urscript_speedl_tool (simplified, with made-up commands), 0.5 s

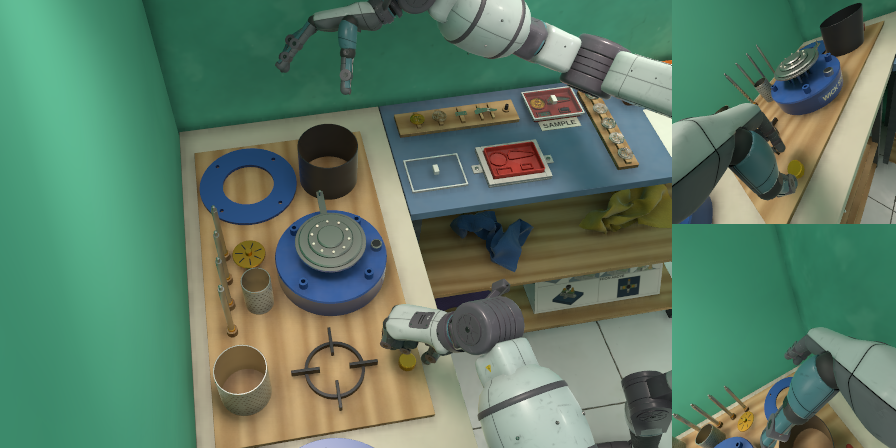R -50 941 1057, -37 65 -66, -87 -1 49, 119, tips 21 -14 152, 30 130 154, 6 130 155. L 126 1175 574, 0 100 0, 91 0 -41, 27, tips 21 -25 153, 22 -90 155, 8 -54 93. Base. Camera 2049, -1 81 59, 100 1 0

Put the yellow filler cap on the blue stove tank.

right: speedl(in_tool([0.000, 0.000, 0.000, 0.00, 0.00, 0.00]), a=5)
right: rq_move(0)
right: set_thumb([0.000, 0.000, 0.000])
right: set_index([0.000, 0.000, 0.000])
right: set_middle([0.000, 0.000, 0.000])
left: speedl(in_tool([-0.001, -0.002, 0.067, 0.00, 0.00, 0.00]), a=5)
left: rq_move(224)
left: set_thumb([0.000, -0.010, 0.000])
left: set_index([0.002, 0.017, 0.000])
left: set_middle([0.000, 0.000, 0.000])
set_base([0.000, 0.000, 0.000])
